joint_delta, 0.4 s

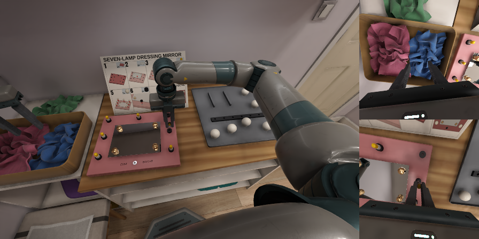R joints 79 32 -80 117 -96 98 -84, 517 -109 83, 0 0 -100, -20 -98 0, 13. L joints 82 57 -71 96 87 -103 44, 611 413 155, 0 0 -100, 12 -99 0, 60. Torso joints 652. Base. Head -19 49. Camera 130 -23 573, 62 -21 -76, -33 -95 0

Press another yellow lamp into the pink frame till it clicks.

R492495496498488493501487 B500500500
